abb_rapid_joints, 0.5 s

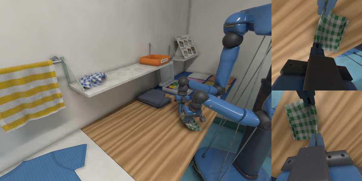R joints -4 -2 117 17 -106 -78, 437 -128 852, 13 28 -95, 99 -5 12, 8. L joints -26 6 109 13 -101 -64, 442 -14 853, 10 -30 -95, -99 5 -12, 5. Torso joints 662. Base. Camera 811 650 1408, -6 -91 -41, -99 9 -6
T_ROB_R: MoveAbsJ [-4.2,-1.6,117.0,16.5,-105.9,-78.0], vmax, fine, tool0;
T_ROB_R: g_MoveTo 8.0;
T_ROB_L: MoveAbsJ [-25.7,5.7,108.7,13.1,-101.1,-64.0], vmax, fine, tool0;
T_ROB_L: g_MoveTo 4.9;
Set_torso [661.6];
Set_base [0.0,0.0,0.0];

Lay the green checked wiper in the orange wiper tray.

T_ROB_R: MoveAbsJ [-5.7,-4.0,135.5,14.4,-105.8,-79.1], vmax, fine, tool0;
T_ROB_R: g_MoveTo 6.8;
T_ROB_L: MoveAbsJ [-29.9,3.0,127.6,4.5,-102.3,-62.9], vmax, fine, tool0;
T_ROB_L: g_MoveTo 0.0;
Set_base [0.3,0.0,0.0];
